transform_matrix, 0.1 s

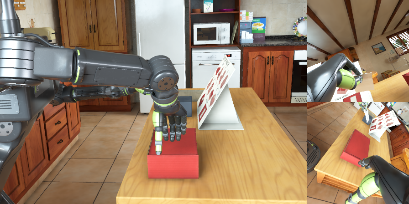R 497 -290 171, -5 -8 -100, 25 96 -9, 96, tips 15 -12 123, 21 106 124, 4 106 125, -13 107 122, -28 104 102. L 490 287 170, 78 -45 -43, -46 5 -89, 0, tips 15 -41 123, 17 -51 125, 6 -45 63, -10 -43 56, -22 -42 51. Base. Camera 478 -1135 518, 0 96 -27, 100 -1 -4
right matrix: -0.967 0.250 -0.047 0.497 0.253 0.964 -0.081 -0.290 0.025 -0.090 -0.996 0.171; gripper: 0.096; thumb: 0.015 -0.012 0.123; index: 0.021 0.106 0.124; middle: 0.004 0.106 0.125; ring: -0.013 0.107 0.122; little: -0.028 0.104 0.102
left matrix: -0.419 -0.460 0.783 0.490 -0.892 0.047 -0.450 0.287 0.170 -0.886 -0.430 0.170; gripper: 0.000; thumb: 0.015 -0.041 0.123; index: 0.017 -0.051 0.125; middle: 0.006 -0.045 0.063; ring: -0.010 -0.043 0.056; little: -0.022 -0.042 0.051
base: 0.000 0.000 0.000

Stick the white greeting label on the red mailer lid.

right matrix: -0.967 0.250 -0.047 0.497 0.253 0.964 -0.080 -0.290 0.025 -0.089 -0.996 0.171; gripper: 0.095; index: 0.021 0.105 0.124; ring: -0.013 0.106 0.122; little: -0.028 0.104 0.103
left matrix: -0.419 -0.461 0.782 0.491 -0.892 0.048 -0.450 0.234 0.170 -0.886 -0.431 0.169; thumb: 0.016 -0.051 0.120; index: 0.019 -0.039 0.120; little: -0.021 -0.041 0.052
